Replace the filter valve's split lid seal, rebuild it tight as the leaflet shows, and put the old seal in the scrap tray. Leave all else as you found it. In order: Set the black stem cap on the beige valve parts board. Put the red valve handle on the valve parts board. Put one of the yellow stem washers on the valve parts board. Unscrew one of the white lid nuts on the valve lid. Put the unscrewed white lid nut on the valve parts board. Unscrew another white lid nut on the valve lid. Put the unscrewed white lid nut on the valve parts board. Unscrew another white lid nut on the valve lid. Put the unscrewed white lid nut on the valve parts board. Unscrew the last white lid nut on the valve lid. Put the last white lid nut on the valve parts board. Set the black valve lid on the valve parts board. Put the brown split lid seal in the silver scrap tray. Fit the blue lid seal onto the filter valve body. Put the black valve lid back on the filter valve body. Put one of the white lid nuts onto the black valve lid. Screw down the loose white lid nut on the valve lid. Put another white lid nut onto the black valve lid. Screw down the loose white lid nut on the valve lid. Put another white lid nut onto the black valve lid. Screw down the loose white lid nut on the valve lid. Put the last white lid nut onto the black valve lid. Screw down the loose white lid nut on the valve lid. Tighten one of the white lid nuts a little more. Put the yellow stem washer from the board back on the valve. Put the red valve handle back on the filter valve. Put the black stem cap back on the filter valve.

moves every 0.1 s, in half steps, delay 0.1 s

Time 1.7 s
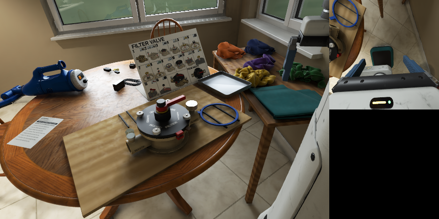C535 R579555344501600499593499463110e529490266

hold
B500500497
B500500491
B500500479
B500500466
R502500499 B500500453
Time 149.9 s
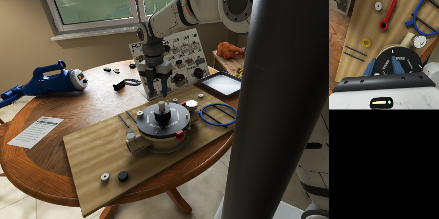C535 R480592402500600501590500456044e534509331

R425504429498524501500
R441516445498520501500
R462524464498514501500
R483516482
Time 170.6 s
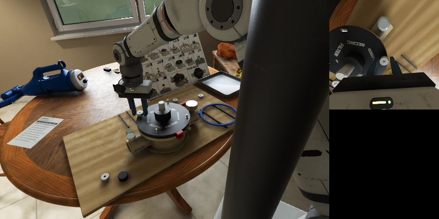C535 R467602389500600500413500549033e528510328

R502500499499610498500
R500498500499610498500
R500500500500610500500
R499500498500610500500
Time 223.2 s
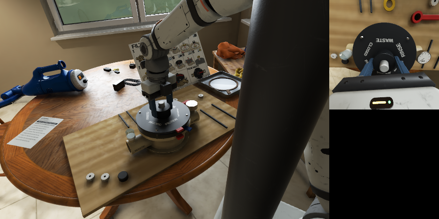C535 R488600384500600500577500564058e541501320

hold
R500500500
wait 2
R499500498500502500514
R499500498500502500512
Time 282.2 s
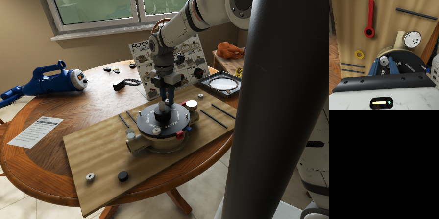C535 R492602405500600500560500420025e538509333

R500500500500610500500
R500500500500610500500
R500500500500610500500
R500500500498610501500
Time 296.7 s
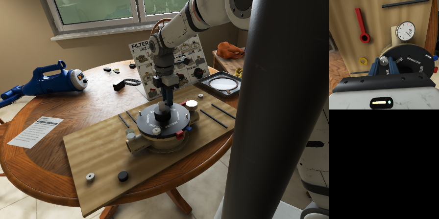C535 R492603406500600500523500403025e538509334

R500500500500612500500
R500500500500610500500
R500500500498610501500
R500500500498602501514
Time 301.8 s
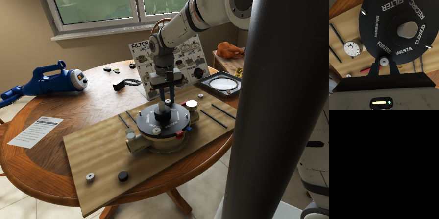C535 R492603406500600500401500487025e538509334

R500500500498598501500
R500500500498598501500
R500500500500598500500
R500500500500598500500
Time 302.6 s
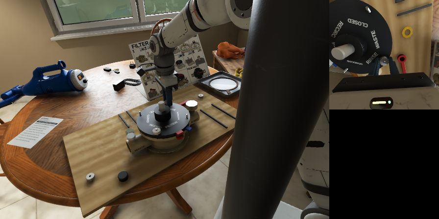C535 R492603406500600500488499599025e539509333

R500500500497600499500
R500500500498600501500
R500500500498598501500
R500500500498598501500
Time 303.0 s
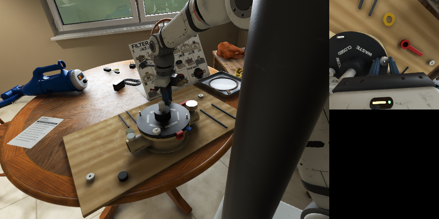C535 R492603406500600501551499586025e539509333

R500500500498600501500
R500500500498600501500
R500500500498598501500
R500500500498584501500
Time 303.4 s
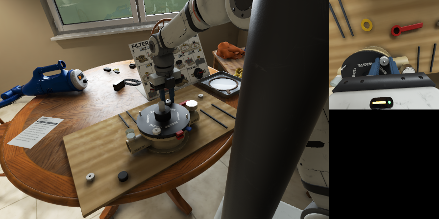C535 R492603406501600501596499529025e538509333

R500500500499568503500
R500500500499562503500
R500500500499562503500
R500500500499562503500
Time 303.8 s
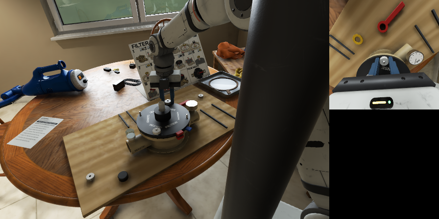C535 R492603406501600500598500478025e538509334

R500500500498560501500
R500500500500560500500
R500500500500562500500
R500500500500562500500
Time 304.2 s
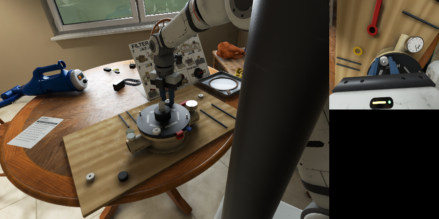C535 R492603406500600500575500434025e538509334

R500500500500560500500
R500500500500562500500
R500500500500562500500
R500500500500562500500
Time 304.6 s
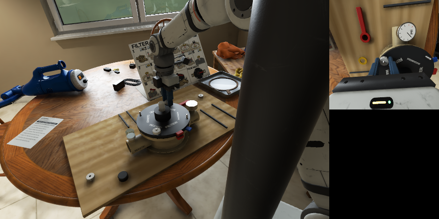C535 R492603406500600500539500408026e538509334

R500500500500558500500
R500500500500538500500
hold
hold
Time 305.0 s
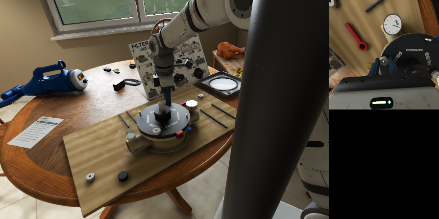C535 R492603406500600500513500401025e538509334

R500500500500516500500
R500500500500532500500
R500500500500538500500
R500500500500536500500
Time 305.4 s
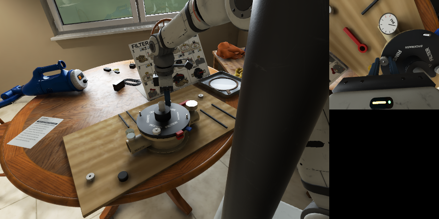C535 R492603406500600500498500400024e538509334

R500500500500522500500
hold
hold
R500500500500504500515
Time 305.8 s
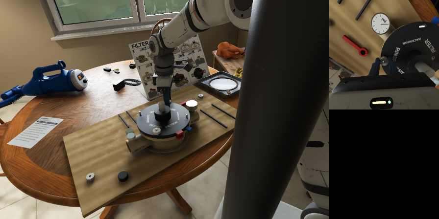C535 R492603406500600500486500401024e538509334

R500500500500502500513
hold
hold
hold
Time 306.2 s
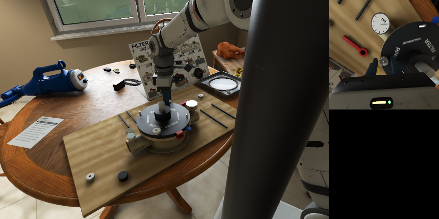C535 R492603406500600500485500401037e538509334

hold
R500480500500486500500
R501464502500472500507
R510464510501466502500
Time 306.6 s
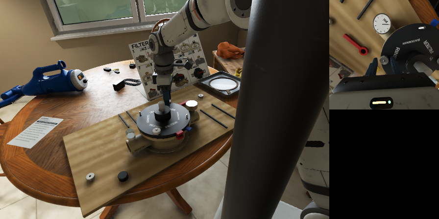C535 R492598406500600500499500400044e539508333

R519476522500464500500
R526492531500462500500
R528504535500462500500
R531510536500464500500
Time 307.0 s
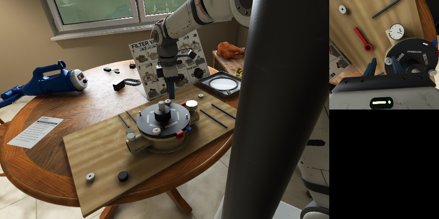C535 R497596412500600500523500403044e541509335

R531510536500464500500
R531512536500464500500
R531514536500464500500
R531514536502462499500
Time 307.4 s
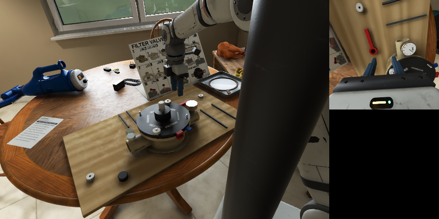C535 R504599420500600500549500413044e543512341

R530516534502462499500
R530516534500464500500
R530516534500464500500
R530516534502464499500
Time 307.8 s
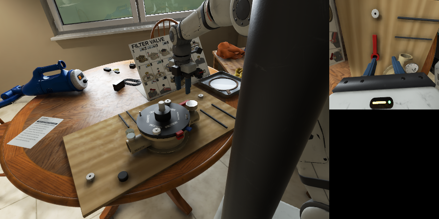C535 R510603427500600500572500430044e544516346

R529518532502464499500
R529518532500464500500
R530518534501462502500
R530520534501462502500
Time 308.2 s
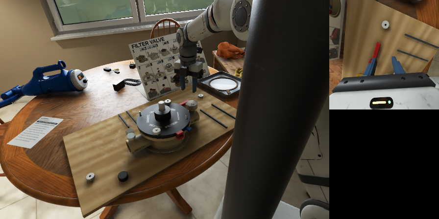C535 R517607435500600500588500453044e546520352

R530520534500464500500
R527520533502464499500
R529520532502464499500
R529520532500464500500
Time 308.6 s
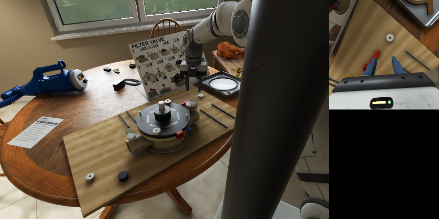C535 R523611442500600500598500479044e549525357

R527522533500464500500
R526524531502462499500
R525524530502462499500
R523526526500466500500
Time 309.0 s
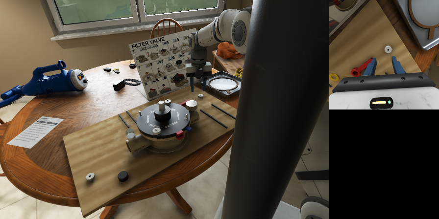C535 R528616449500600500600500508044e551531363

R520528521500470500500
R511518512502482499500
R502506504502494499500
hold
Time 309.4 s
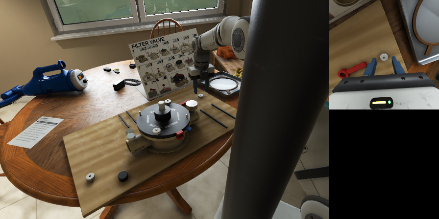C535 R531620452500600500598500522044e552535366

hold
R500508500
R501516497
R501522497
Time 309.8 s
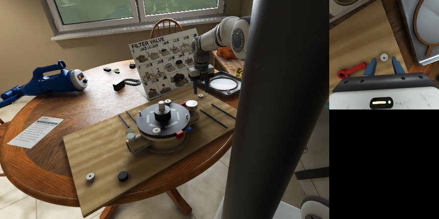C535 R531623452500600500598500522044e551535366

R499522498
R500520500
R500514500
R500506500
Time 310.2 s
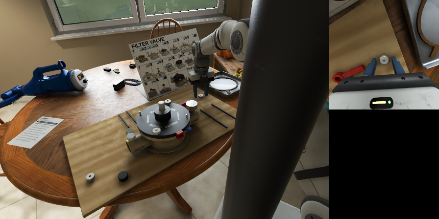C535 R531626452500600500598500522044e551537367

hold
R500500500500500500470
hold
hold
hold
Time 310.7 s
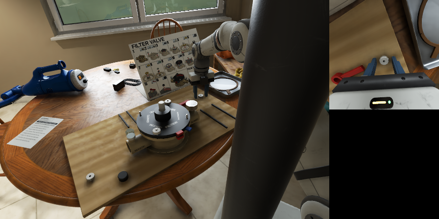C535 R531627452500600500598500522030e551537367

hold
hold
hold
hold
R499482498500488500500
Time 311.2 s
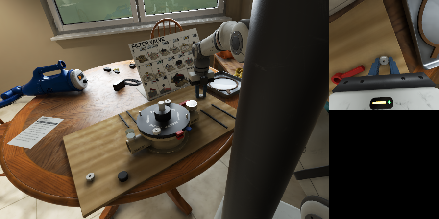C535 R531627452500600500598500522025e551537367

R499464498500474500500
R498454492500468500500
R497456486500466500500
R493456479500464500500
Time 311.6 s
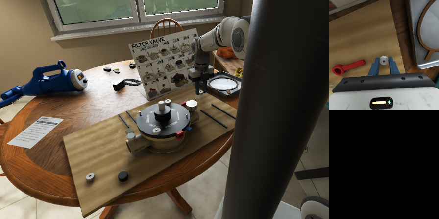C535 R531619451500600500592500540025e552532364

R489460472500464500500
R489464467500464500500
R490466465500466500500
R489470463498466501500
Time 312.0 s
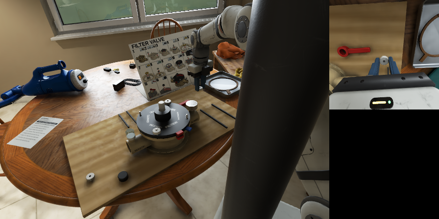C535 R529611444500600500577500563025e551524357

R487474459498464501500
R487476459500464500500
R486476457500466500500
R486478457500466500500
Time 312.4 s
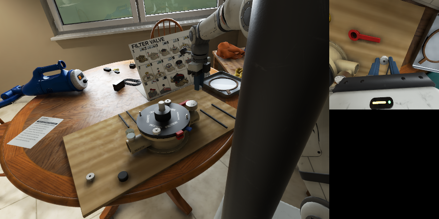C535 R526605436500600500558500582025e551517350

R486482457500464500500
R486482457500464500500
R485482456499466498500
R487484455499466498500
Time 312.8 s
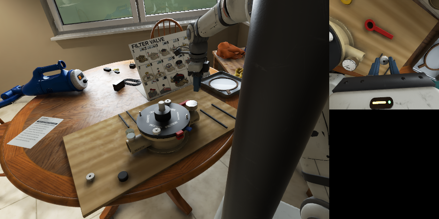C535 R523601426500600500534500594025e551511342

R487486455500464500500
R485486456500464500500
R485486456500466500500
R486486453500466500500
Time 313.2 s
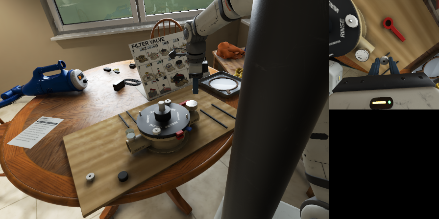C535 R520598415500600500504500600025e551506335

R486488453498464501500
R484490454498464501500
R485490456500466500500
R485490456500466500500
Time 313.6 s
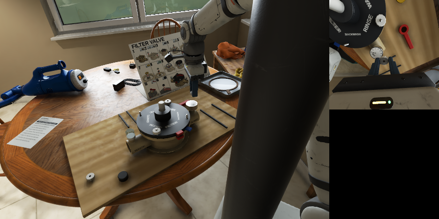C535 R517596406500600500481500598025e551502327

R486492453500464500500
R486494453500464500500
R486492453500466500500
R484494454500466500500
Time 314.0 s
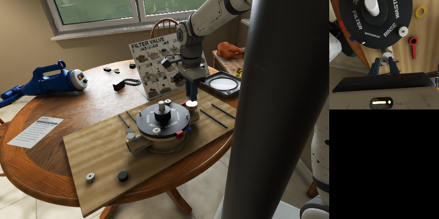C535 R514594396500600500455500589025e552498319

R484496454500464500500
R486498453500464500500
R486500453498466501500
R486506457498468501500
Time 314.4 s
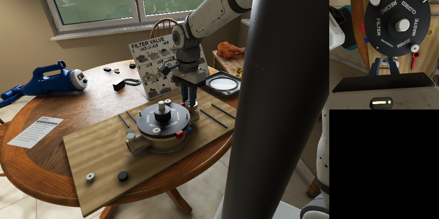C535 R511594386500600500433500574025e553496312

R488510465500470500500
R494508480500482500500
hold
hold
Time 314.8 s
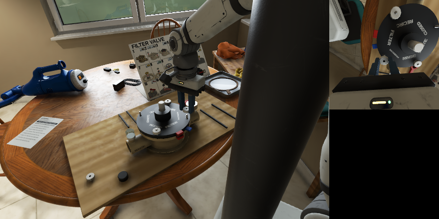C535 R509595380500600500421500561025e553495310

hold
R500508500
R500518500
R500520500
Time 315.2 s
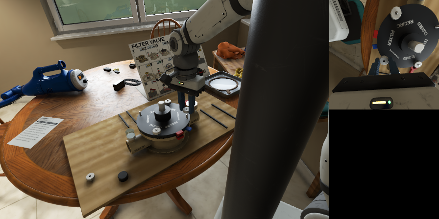C535 R509596380500600500421500562025e553495311

R500514500
R499508498
hold
R500500500
